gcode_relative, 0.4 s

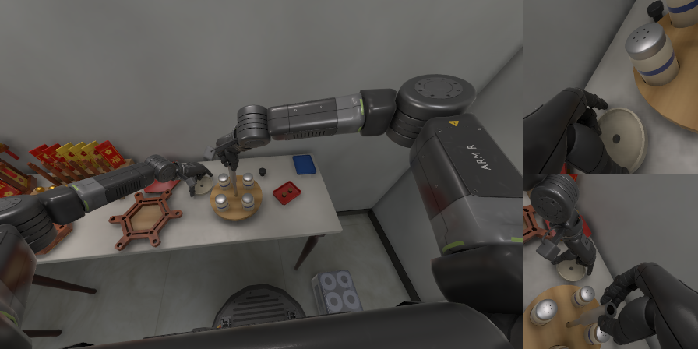R 475 50 217, 0 0 -100, 82 57 0, 13, tips 16 32 124, 24 59 125, 6 61 125, -10 43 56, -22 42 51. L 560 196 20, 0 0 -100, -82 58 0, 72, tips 15 12 123, 16 -105 124, 6 -44 75, -10 -40 66, -22 -39 60. Base. Head -6 50. Camera 74 -6 653, 63 -6 -78, -10 -99 0

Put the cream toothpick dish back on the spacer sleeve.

T1 G91 G1 X0.0 Y-0.1 Z-3.8 A0.0 B0.0 C0.0 S0.6
